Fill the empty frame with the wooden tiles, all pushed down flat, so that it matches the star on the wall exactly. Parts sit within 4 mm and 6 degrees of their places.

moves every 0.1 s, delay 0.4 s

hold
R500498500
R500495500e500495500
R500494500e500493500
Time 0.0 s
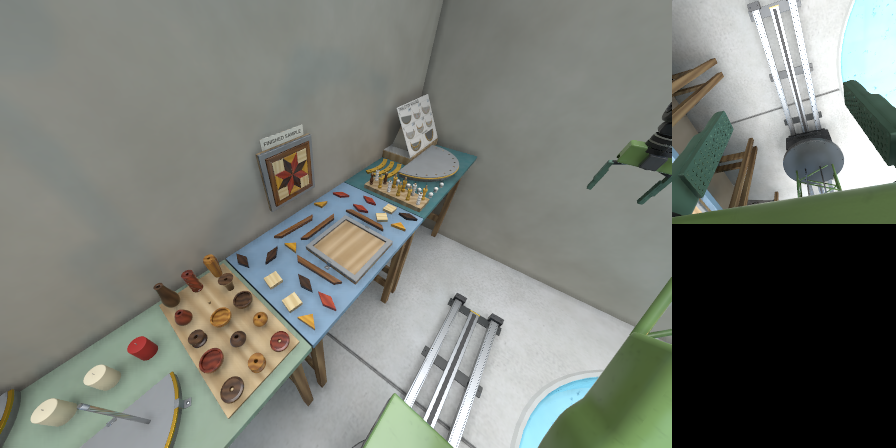C542 R711598393500600500575500434104e635509310 E542543

R500496500e500495500
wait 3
B500500502
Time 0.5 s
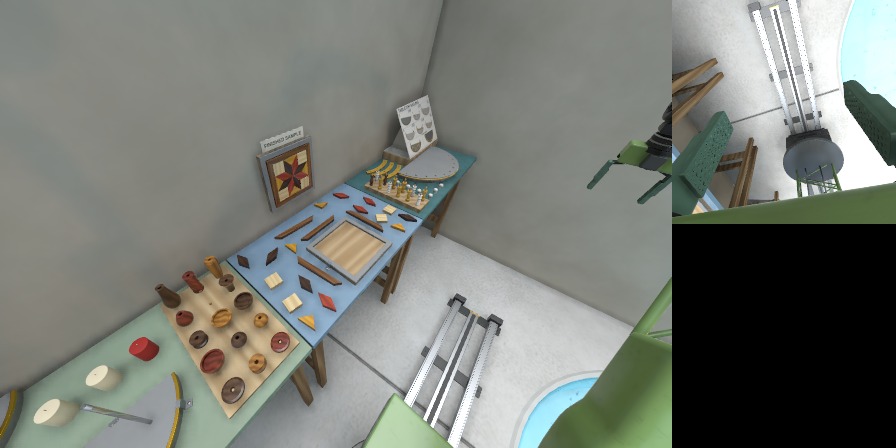C542 R711598393500600500575500434104e635509310 E542543

B500500510
B500500523
B499500536
B499500547
B499500556
B499500564
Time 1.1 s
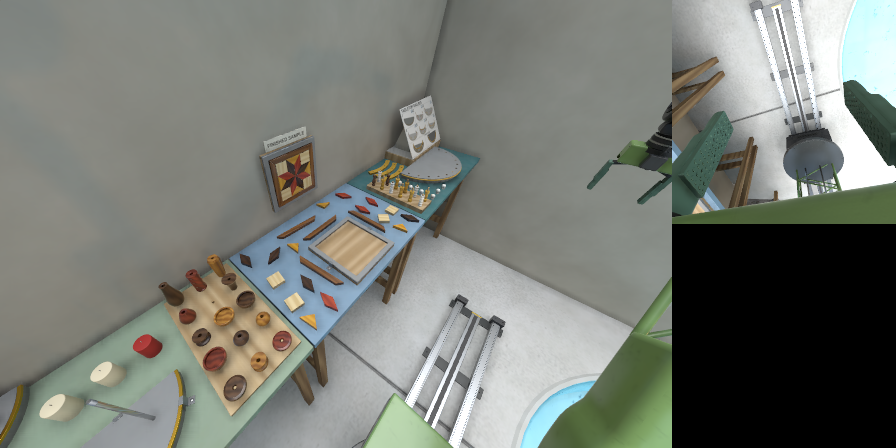C542 R711598393500600500575500434104e635509310 E542543

B499500570
B499500574
B498500576
B498501576
B499501574
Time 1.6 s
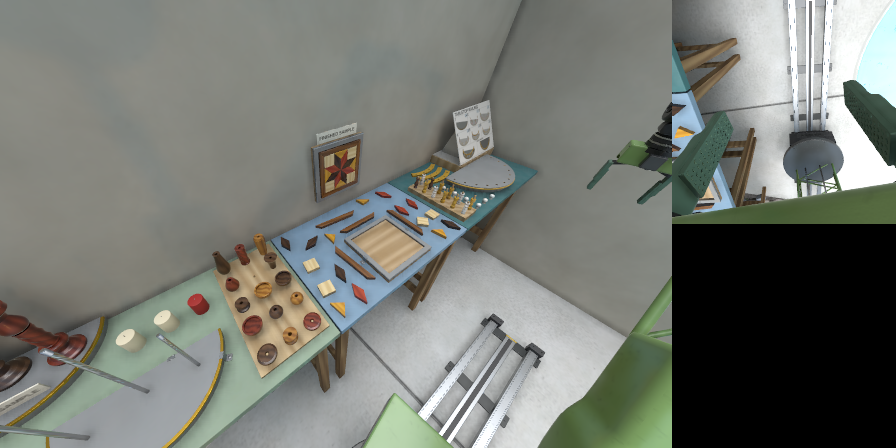C542 R711598393500600500575500434104e635509310 E542543

B499500569
B499500562
B499501553
B500501543
B500500532
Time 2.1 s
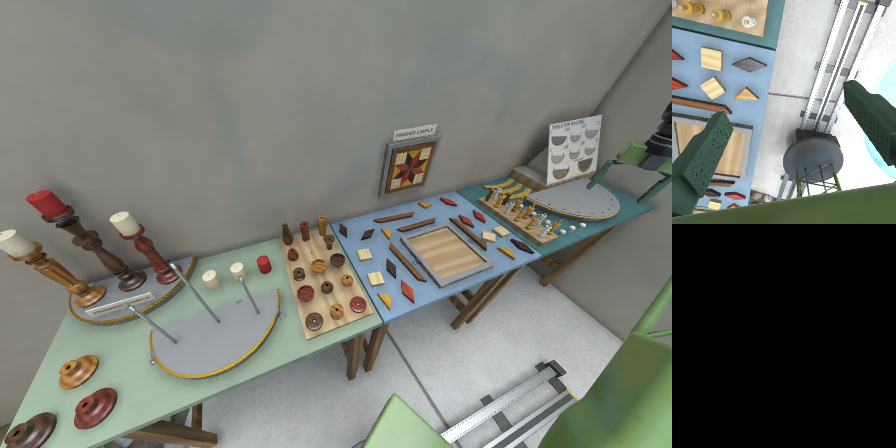C542 R711598393500600500575500434104e635509310 E542543

B500500519
B500500507
hold
hold
hold
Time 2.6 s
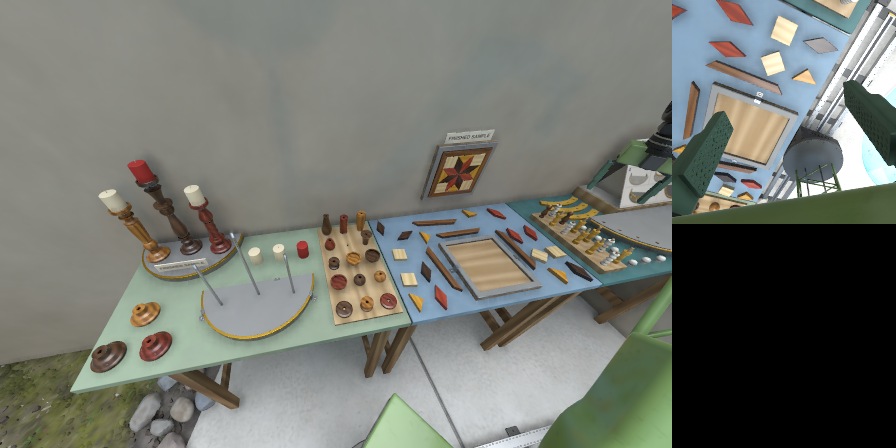C542 R711598393500600500575500434104e635509310 E542543

hold
hold
E491499
E467496
E435491
E402486
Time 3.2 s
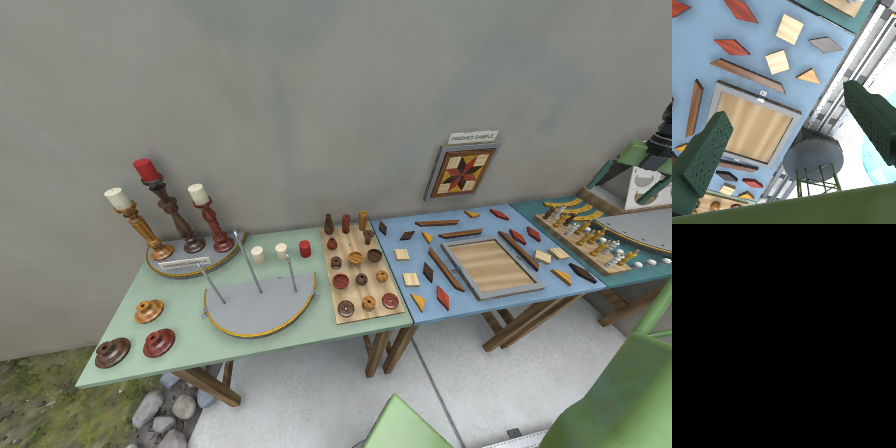C542 R711598393500600500575500434104e635509310 E542543

E377483
E366482
E369483
E388485
E419489
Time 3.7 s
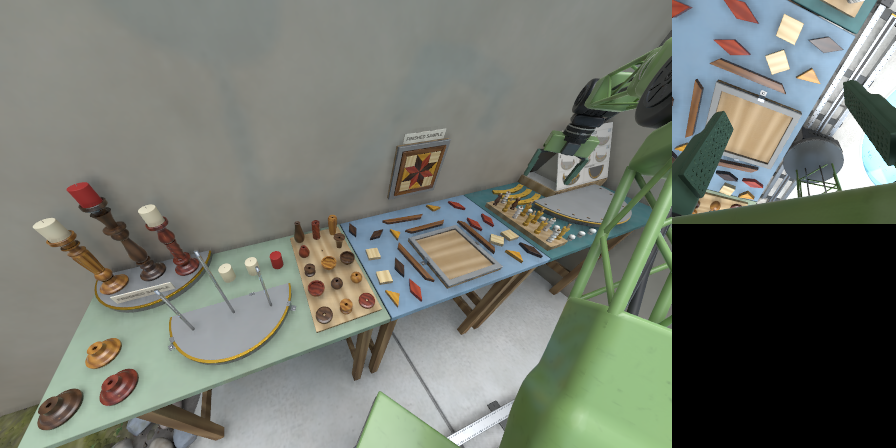C540 R656599446500600500591500458104e607510345 E525541

hold
hold
hold
hold
hold
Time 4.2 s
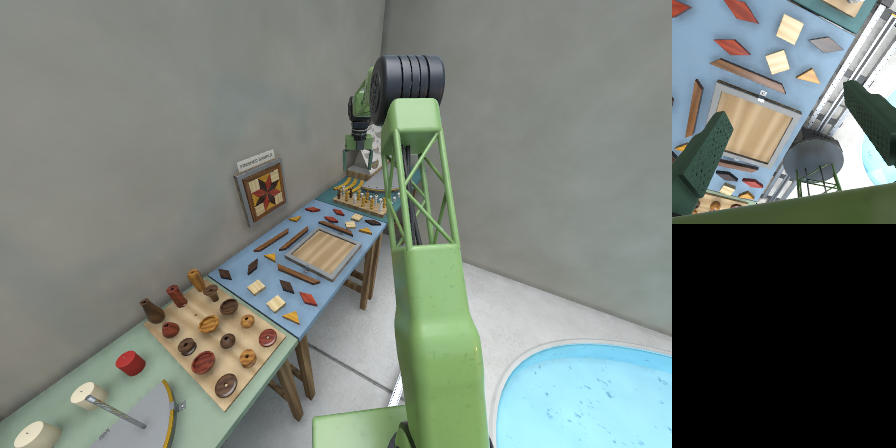C535 R504601497500600500598500517104e522512385 E490536

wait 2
R499503499500498500460
R498507498500496500460
R495514497500493500460
R493521496500490500460
R490530494500487500460
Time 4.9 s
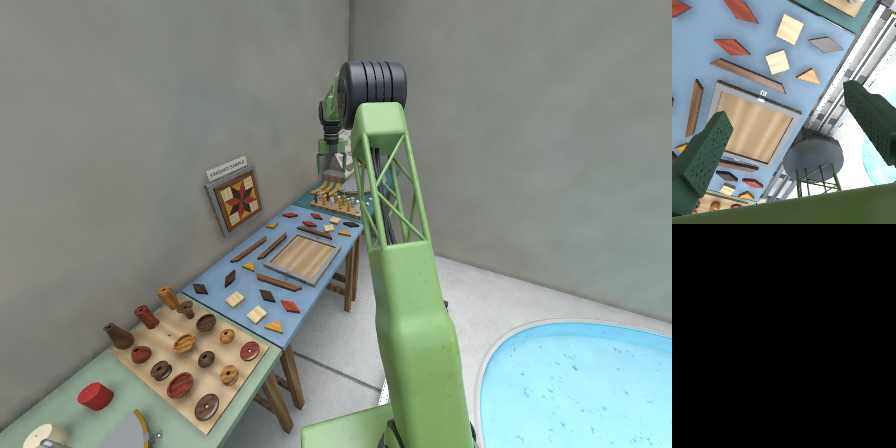C535 R493601496500600500598500522104e516512386 E488536

R488537492500485500500
R486542491500485500500
R485545491500485500500
R485546490500485500500
R484546490500485500500
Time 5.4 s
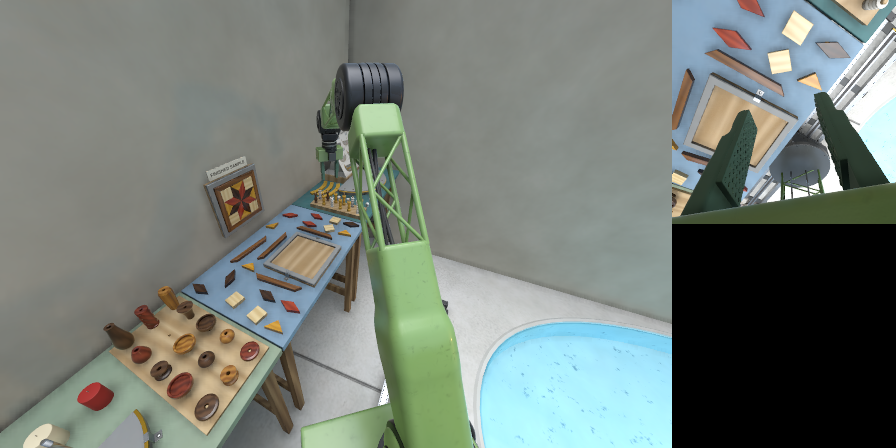C535 R490612494500600500592500539038e513513387 E488536

R485545490500485500500
R485546490500485500500
R485546490500485500500
R485545490500485500500
R486542491500485500500
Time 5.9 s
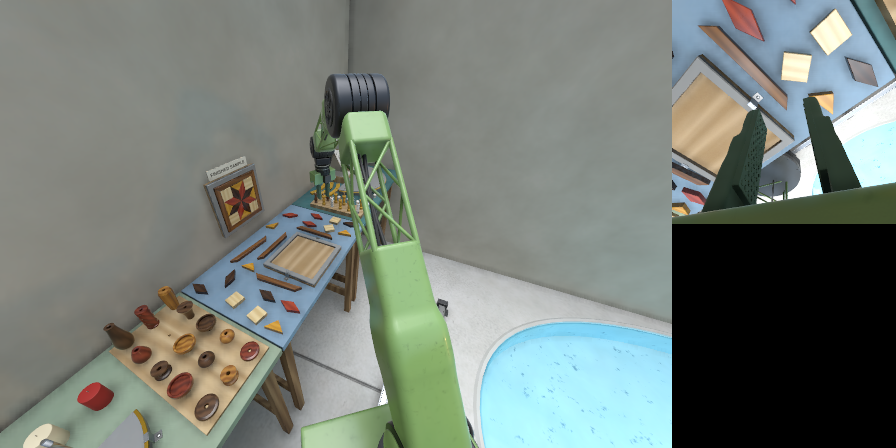C535 R482637489500600500577500563034e507519391 E488536

R488537492500486500500
R490530494500488500500
R493521495500489501500
R496511497500493501500
R498507499500496500500
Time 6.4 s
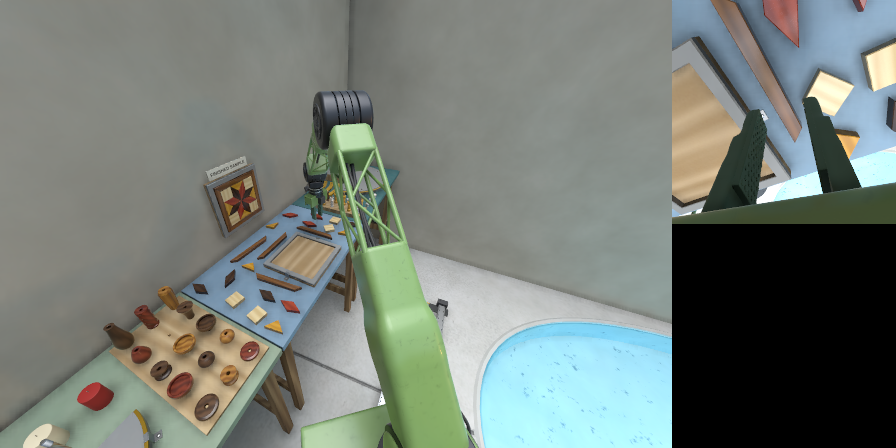C535 R474661484500600500556500583034e500528397 E488536

hold
hold
hold
R500500500
R500501500
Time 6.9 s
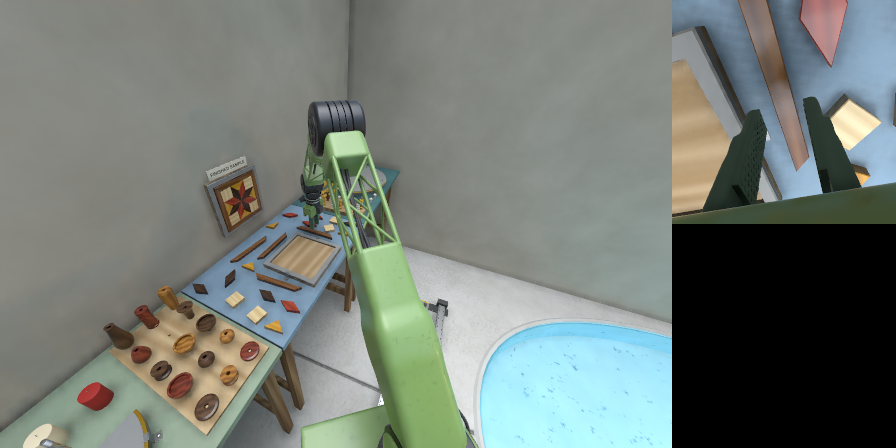C535 R471669482500600500544500590034e498530399 E488536

R500504500
R499507500
R499510500
R500512500
R500514500
R500514500
R500510500
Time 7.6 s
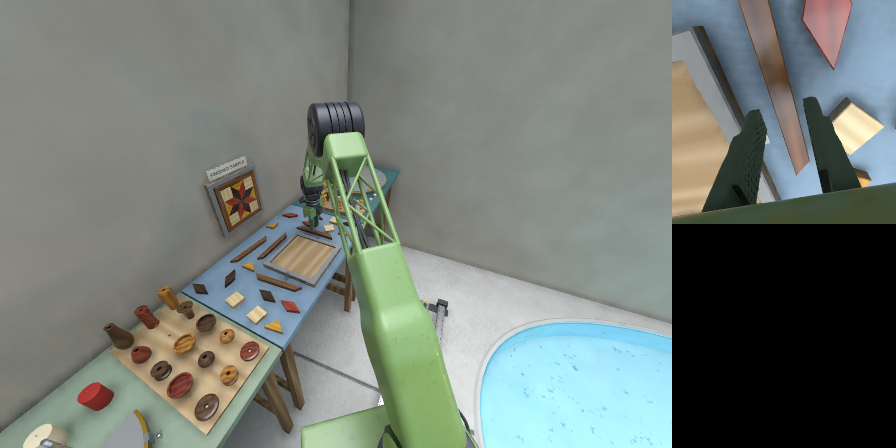C535 R471672482500600500544500590034e497532400 E488536

R500506500500500500478
R500503500
R500502500
hold
hold
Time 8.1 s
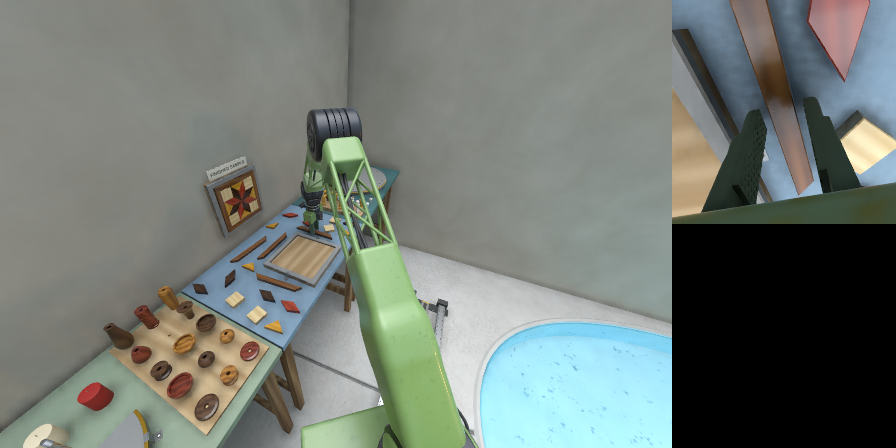C535 R471678482500600500544500590034e497535402 E488536

R500494500
R500488500
R500482498500498500500
R501481496500495500500
R502481492500491500500
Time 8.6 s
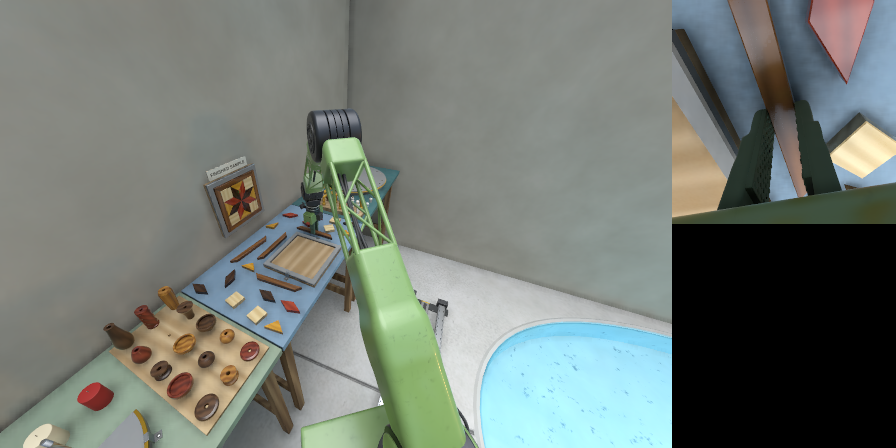C535 R471678482500600500544500590020e497535402 E488536

R503483488500487500500
R504488483500484500500
R505492479500482500500
R505495477500481500500
R506498475499481500500
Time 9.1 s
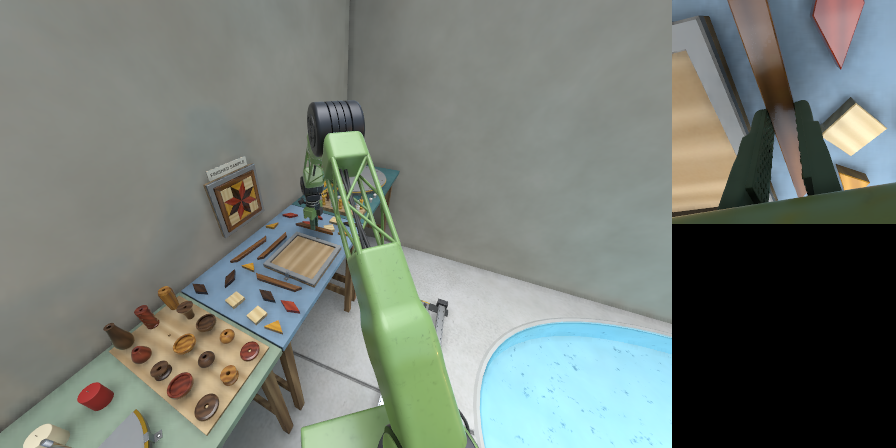C535 R471669479500600500534500594020e498528396 E488536

R506500474499481500500
R506500474500481500500
R506500474500481500500
R506500474500481500500
R506500474500481500500
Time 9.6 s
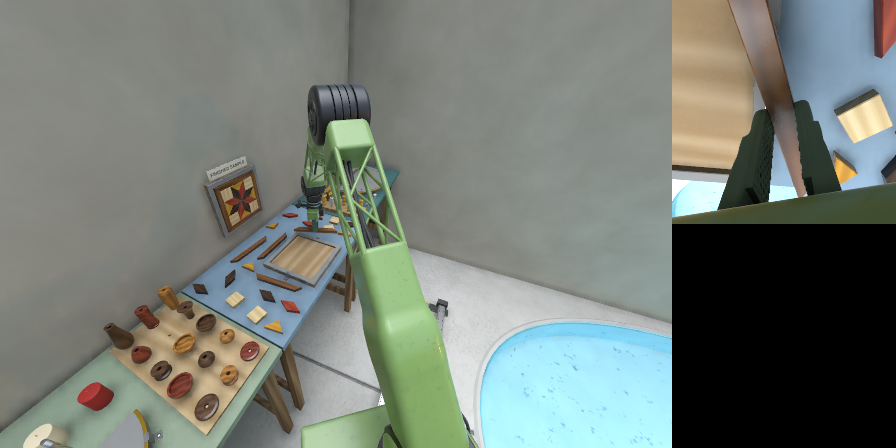C535 R474666467500600500500500600020e500519389 E488536

R506500474500481500500
R507499474499481499500
R506500474499481499500
R506500474500481500500
R506499474500481500500
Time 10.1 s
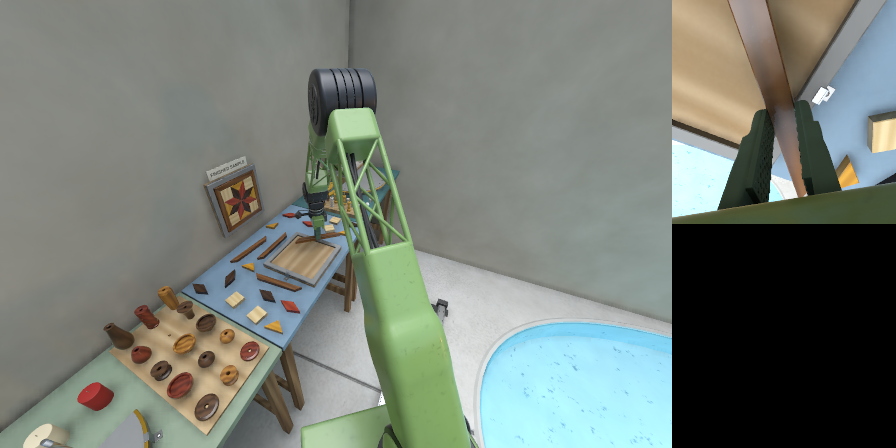C535 R477666453500600500465500594020e501512383 E488536

R506501474499481500500
R505503474499481500500
R506504476500482500500
R505506479500482500500
R504507484500484500500
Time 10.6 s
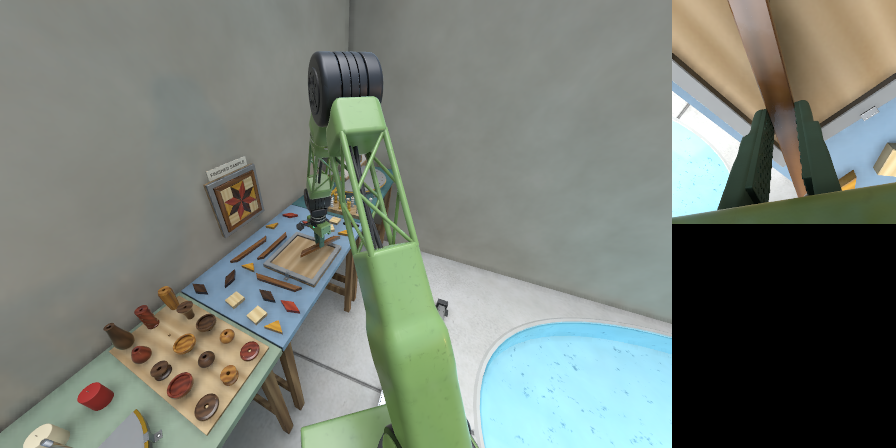C535 R481666439500600500434500575020e502507377 E488536

R502506488500486500500
R502504492500491500500
R501503496500496500500
R501501499500498500500
R500500500
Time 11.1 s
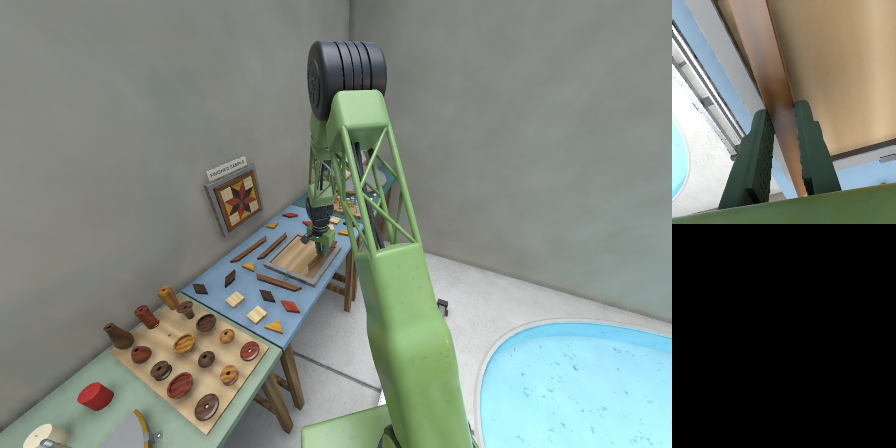C535 R484669428500600500413500549020e502505374 E488536

hold
hold
R500501500
R500502499
R500504499
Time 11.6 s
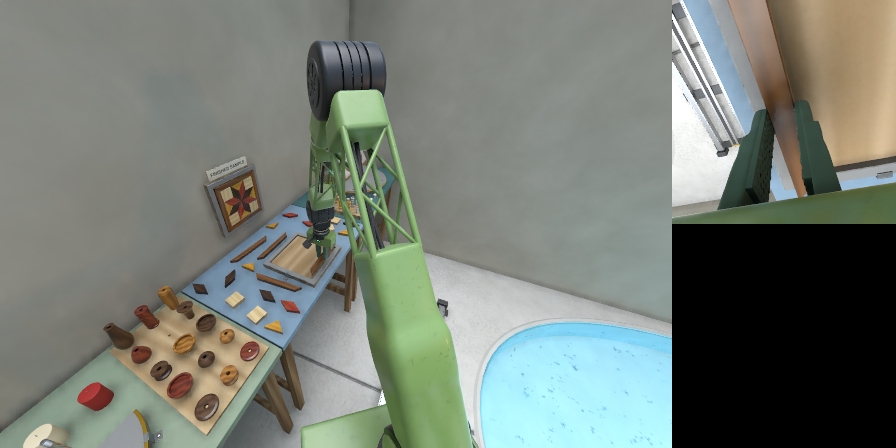C535 R484670426500600500410500543020e502505374 E488536

R500505499
R500506499
R500505500
R500505500
R500506500
R500506500
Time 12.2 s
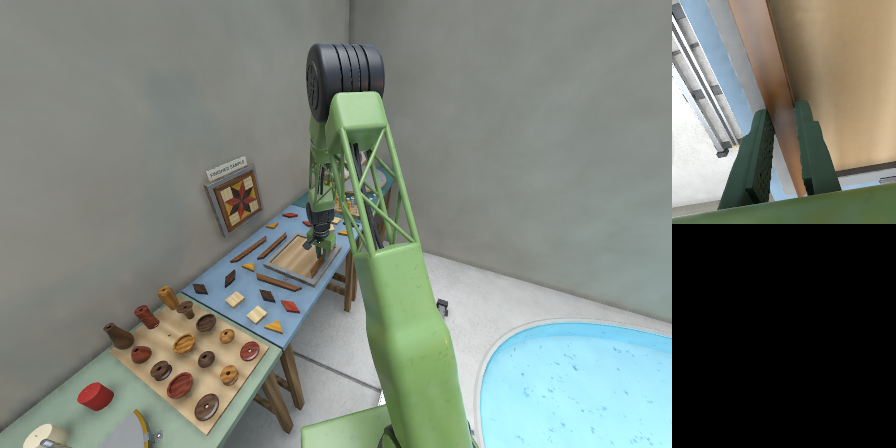C535 R484672426500600500410500543020e502506376 E488536

R500506500500500500500
R500506500
R500507499
R500506499
hold
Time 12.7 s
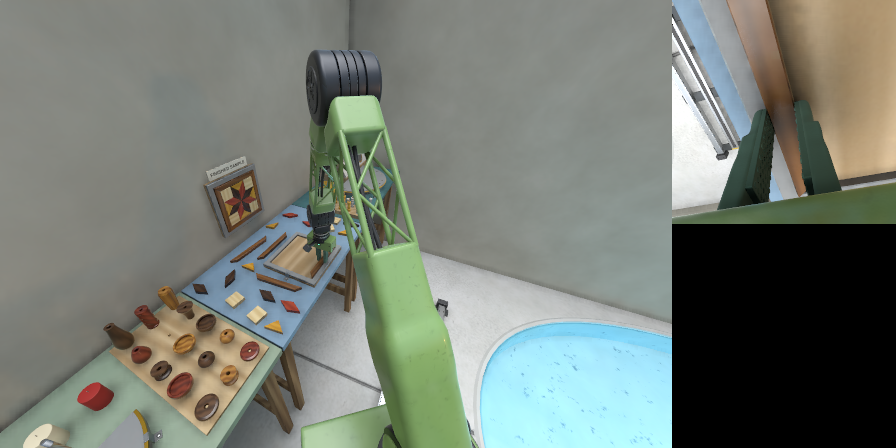C535 R484675426500600500410500543020e501508378 E488536

hold
R500502499
R500501499
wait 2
R500503500
R500504500
R500506499
R500508499
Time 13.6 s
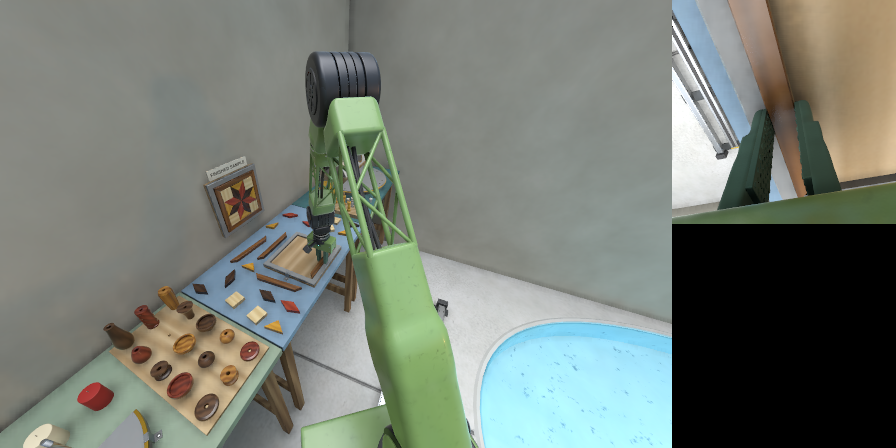C535 R484676426500600500410500543020e501508378 E488536

hold
hold
R500505499
R500501499
hold
hold
R500503500
R500505500
R500507500
R500509499
R500511499
R500513499
hold
hold
R500507500
R500502500
R500501499
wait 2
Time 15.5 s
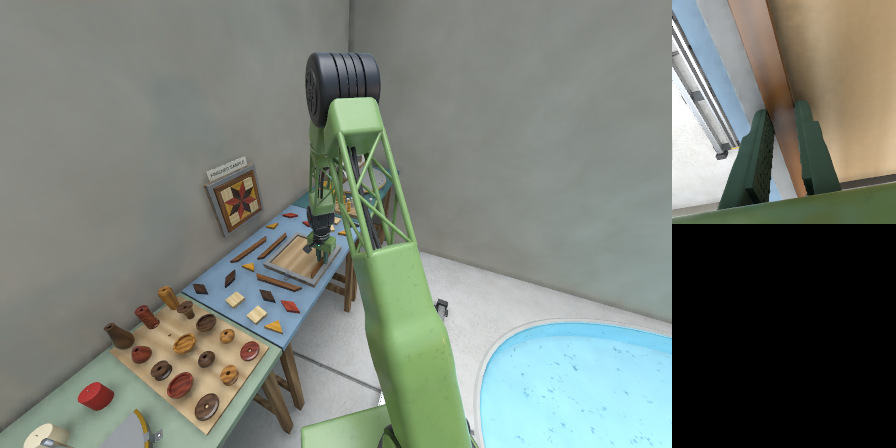C535 R484676426500600500410500543020e501508378 E488536

R500503500
R500505500
R500507500
R500509500
R500512500
R500514499
R500516499
R500518500
hold
R500517500
R500510499
R500503499
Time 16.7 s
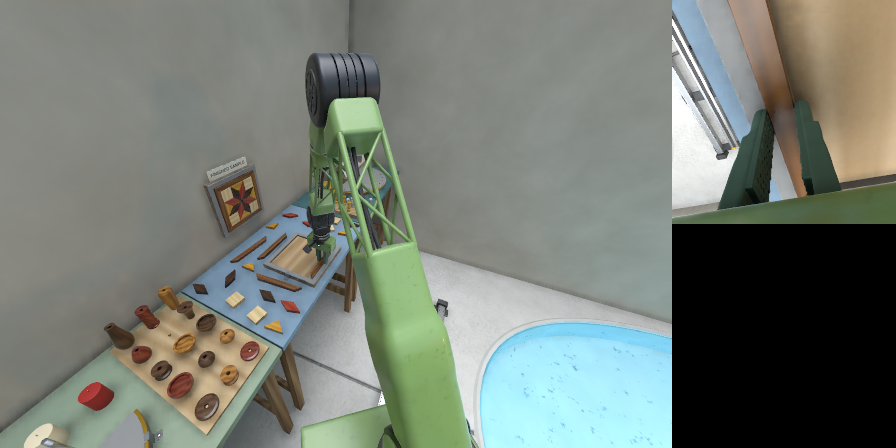C535 R484676426500600500410500543020e501509379 E488536

R500501499
hold
R500501500
hold
hold
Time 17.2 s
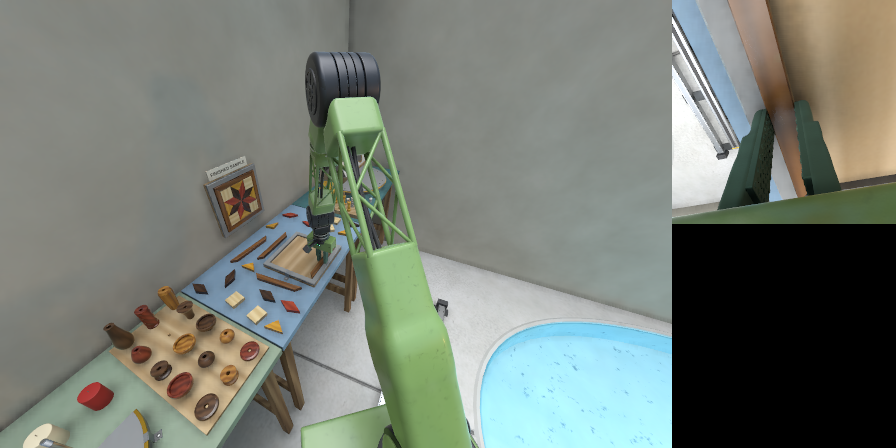C535 R484675426500600500410500543020e501508378 E488536

R500499500
R500499500500500500510
R500498500500501500504
hold
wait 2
R500497500
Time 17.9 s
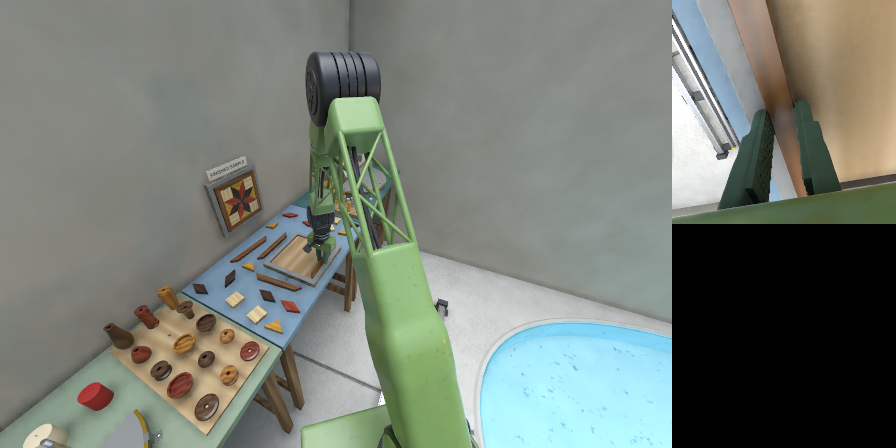C535 R484675426500600500410500544025e501508378 E488536

R500494500
hold
R500499500
R500500500500500500476
hold
hold
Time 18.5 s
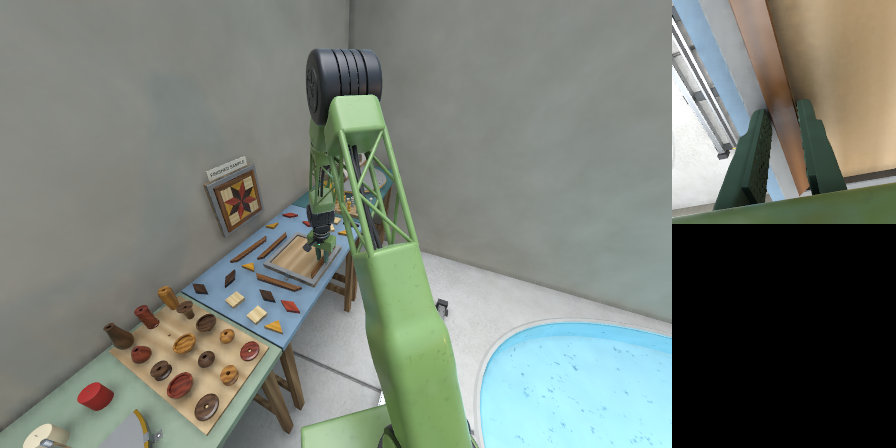C535 R484673426500600500410500544024e501507377 E488536

hold
R500501500
R500504500
R500506500
R500507500
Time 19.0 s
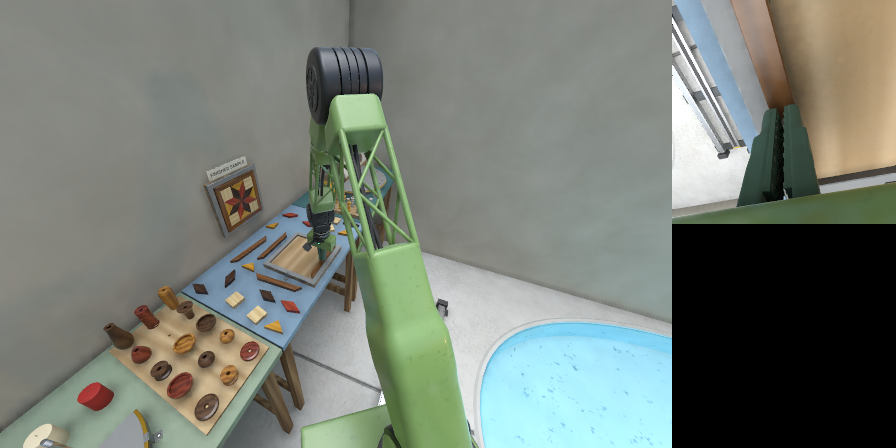C535 R484673426500600500410500544000e501507376 E488536

R500507500
R500509500
R500512500
R500515500
R500517500
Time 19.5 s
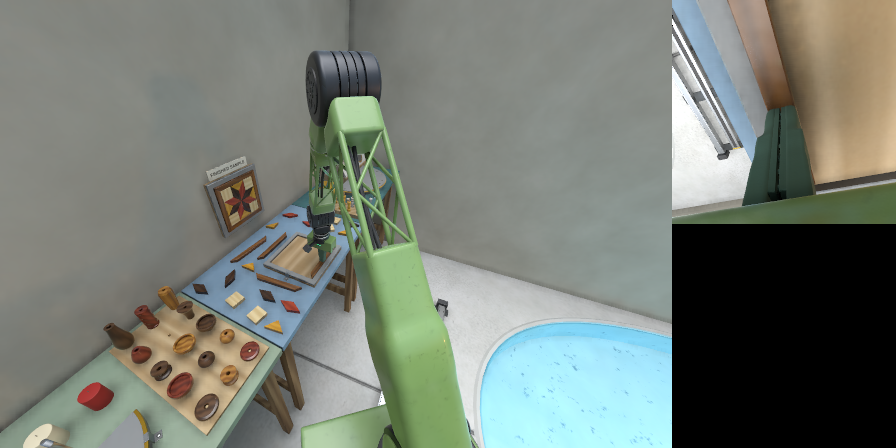C535 R484675426500600500410500544000e501508378 E488536

R500518500
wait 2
R500513500
R499507500
R497499501
R493492504
R485486507
R478485510500500500533
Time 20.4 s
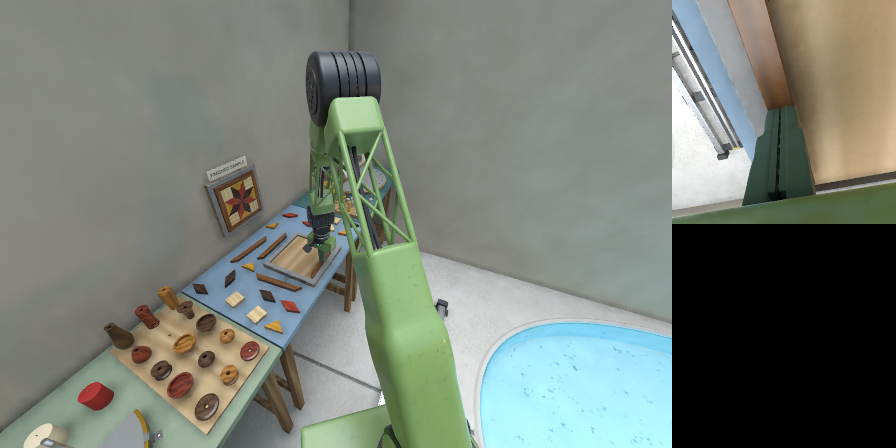C535 R484675426500600500410500544000e501508378 E488536

R469489515
R463493519
R457497521
R454499522
R453500523
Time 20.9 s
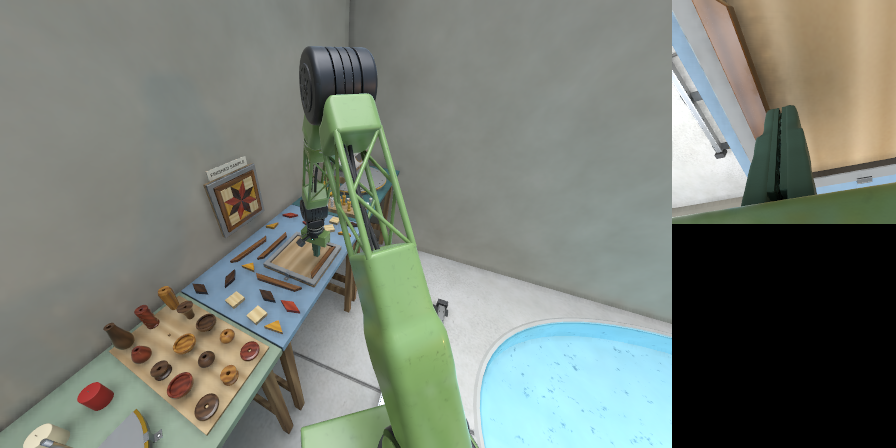C535 R474669430500600500410500544011e497507375 E488536

R453501524
R452503523
R453505523
R457508521
R462510519
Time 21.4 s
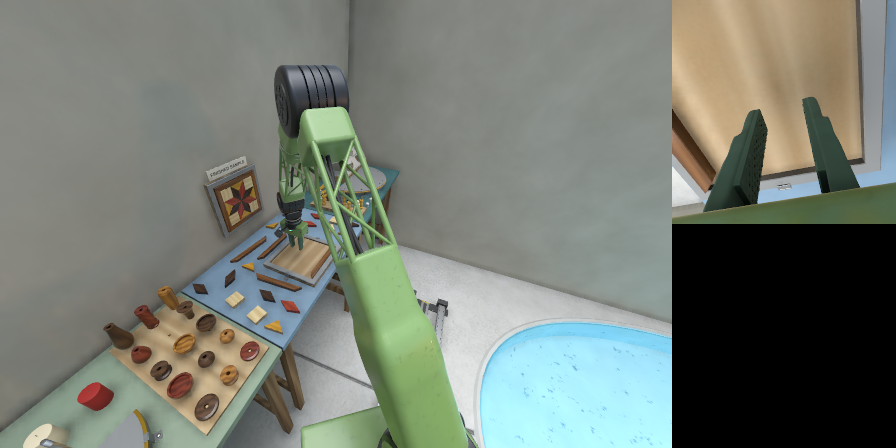C535 R450668443500600500410500544033e483515378 E488536

R469511515
R478510511
R488507506
R493505503
hold
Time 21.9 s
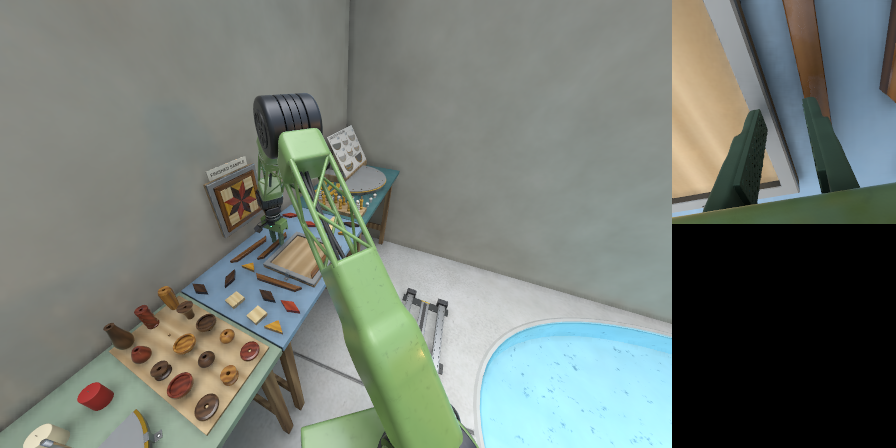C535 R428672453500600500410501544033e470527383 E488536

hold
hold
hold
R500505500
R500509500
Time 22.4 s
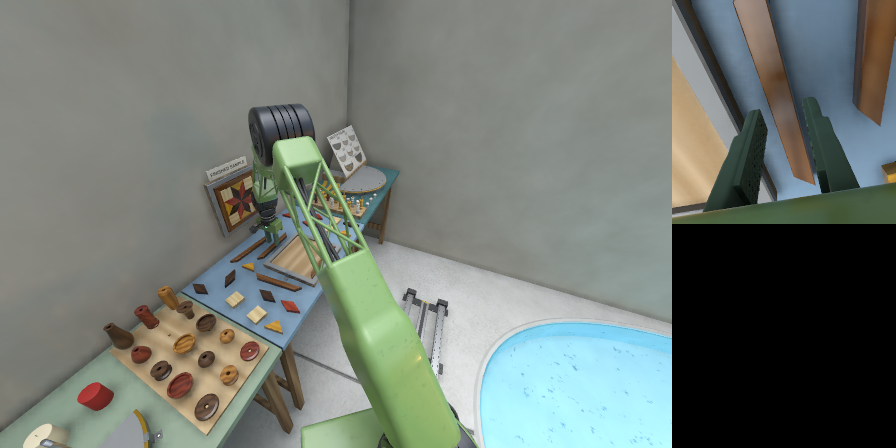C535 R424675455500600500410500544033e468531385 E488536

R500510501
R501506500500500500479
R500504500
hold
R500501500
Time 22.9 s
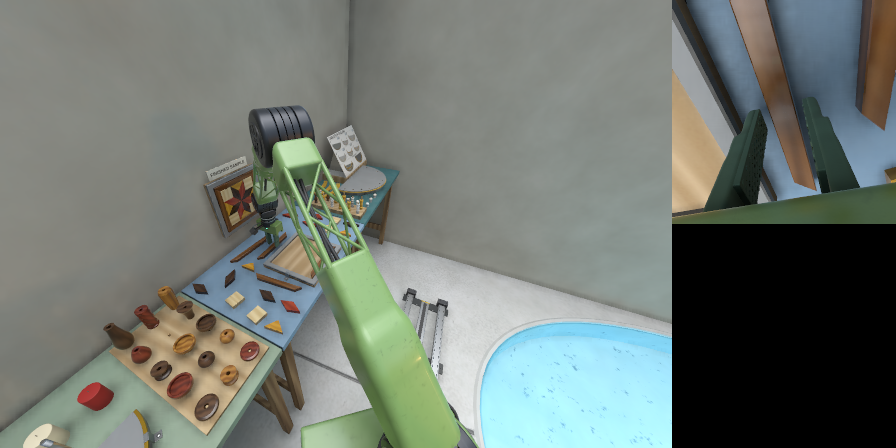C535 R424678455500600500410500544033e467532386 E488536

hold
hold
hold
hold
hold
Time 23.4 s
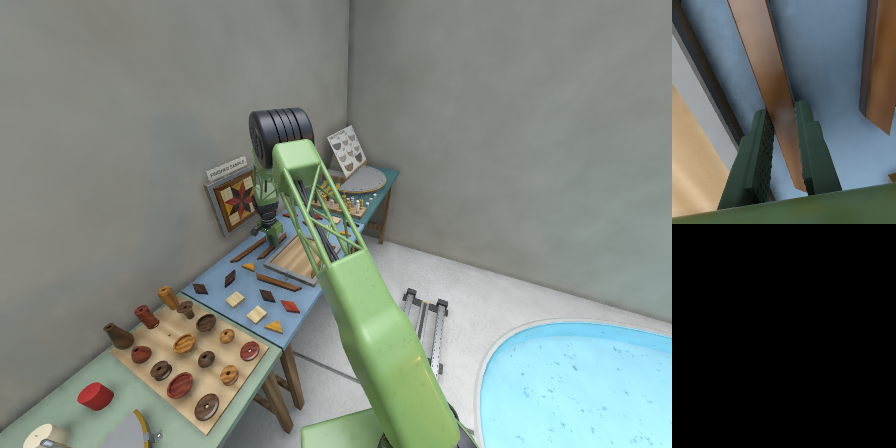C535 R424679455500600500410500544020e467533386 E488536

R500494500
R501488499
R507483496
R516482492
R530484486
R539490481
R532496485
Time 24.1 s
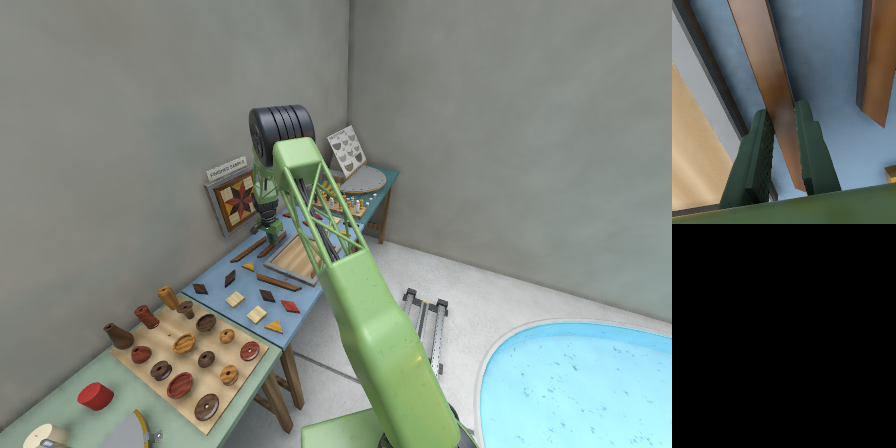C535 R425674454500600500410500544020e469530384 E488536

R518500491
R507503496
hold
hold
hold
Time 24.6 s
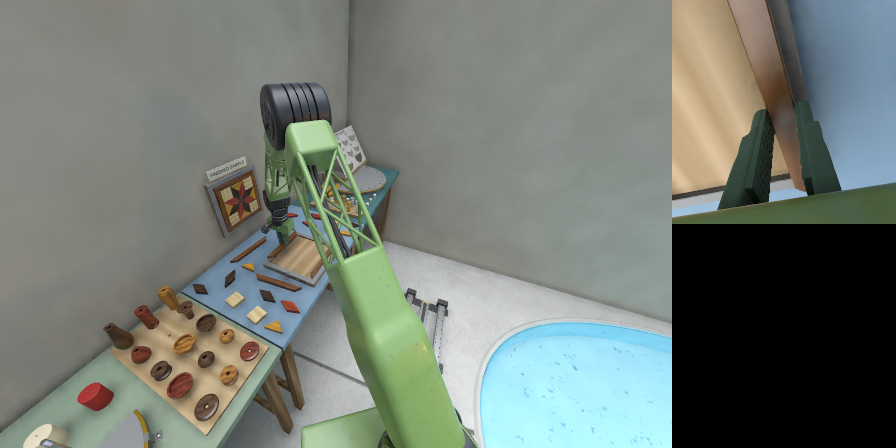C535 R440670447500600500410500544020e478520380 E488536

R500501501
R500503501
R500505500
R500505500
R500505500
R500506500
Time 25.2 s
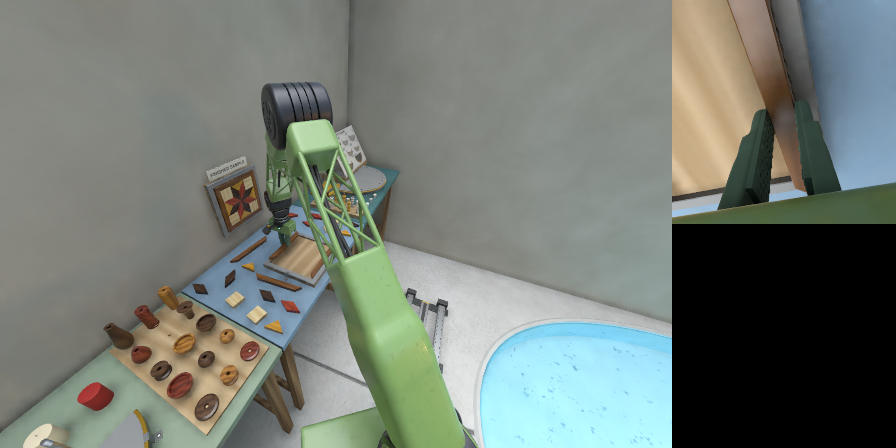C535 R441671447500600500410500544020e478520381 E488536

R500506500
R500506500
R500505500
R500506500
R500507500
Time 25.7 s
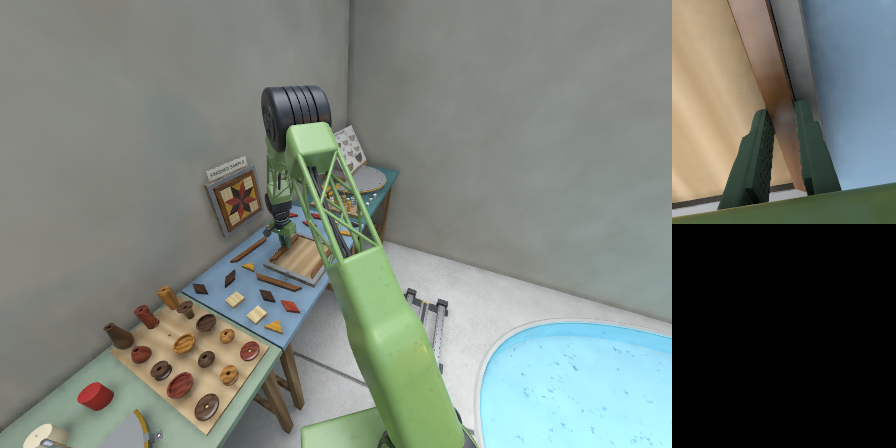C535 R441674447500600500410500544020e477522382 E488536

R500507500
R500508500
R500510500
R500512500
R500514500
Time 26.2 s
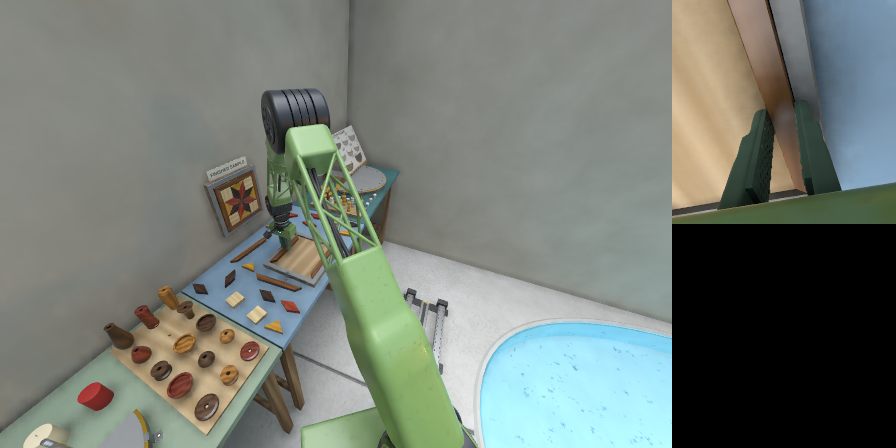C535 R440676447500600500410500544020e476523383 E488536

R500516500
R500518500
hold
R500517500
R500510500
R500502500
R500501500
hold
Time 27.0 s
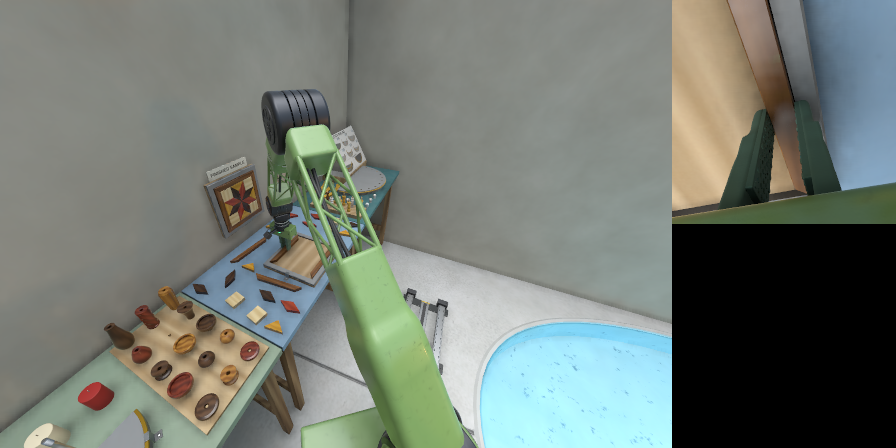C535 R440676448499600501410499544020e476523384 E488536

hold
R500499500
R500498500500500500510
R500498500500500500504
hold
R500497500
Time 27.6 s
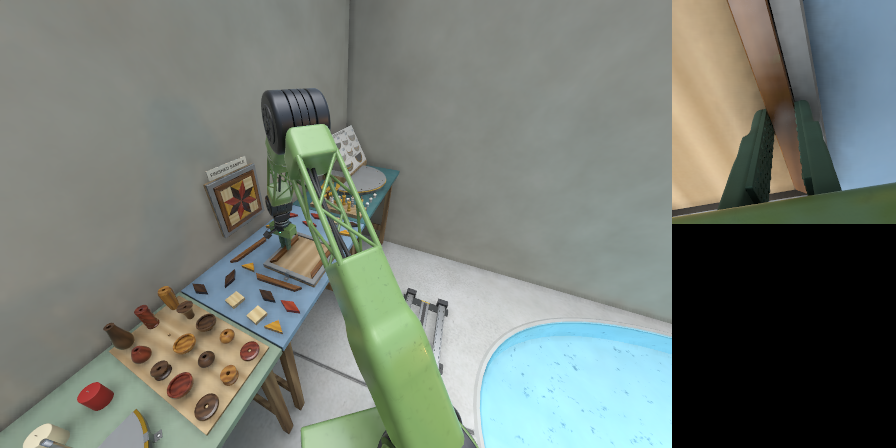C535 R441676447500600500410500544020e476523383 E488536

R500494500
R500495500
hold
R500500500500500500476
hold
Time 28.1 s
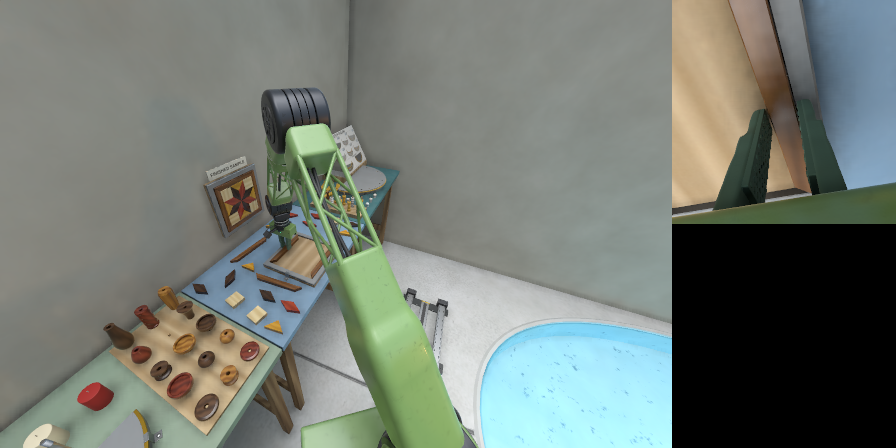C535 R441674447500600500410500544024e477522382 E488536

hold
hold
hold
hold
R500501500
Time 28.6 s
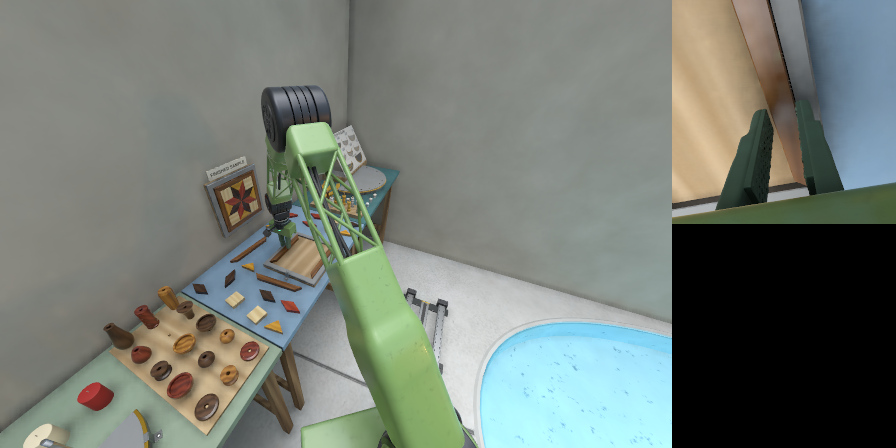C535 R441673447500600500410500544011e477522382 E488536

R500504500
R500506500
R500507500
R500507500
R500508500
